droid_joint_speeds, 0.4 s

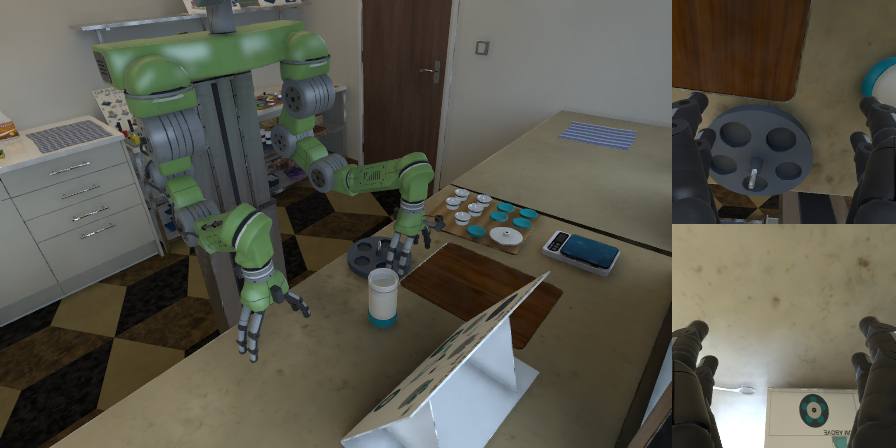R joints 5 -43 87 75 118 154 17, 412 -218 131, 8 4 -100, -7 100 3, 126, tips 18 -74 147, 18 74 147, -18 74 147, -18 -74 147. L joints 2 -33 84 62 119 150 -146, 439 211 101, 0 0 -100, 13 -99 0, 126, tips 18 74 147, 18 -74 147, -18 -74 147, -18 74 147. Torso joints 776. Base. Camera 936 -508 759, -62 57 -54, 70 72 -5

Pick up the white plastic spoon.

[0.15, 0.00, -0.03, 0.04, 0.08, -0.06, -0.11, 0.00, 0.000, 0.000, 0.000, 0.000, 0.000, 0.000, 0.000, 0.000, 0.000, 0.000, 0.000, 0.000, 0.00, -0.01, 0.01, 0.01, 0.00, 0.00, 0.00, 0.00, 0.000, 0.000, 0.000, 0.000, 0.000, 0.000, 0.000, 0.000, 0.000, 0.000, 0.000, 0.000, 0.000, 0.000, 0.000, 0.000]
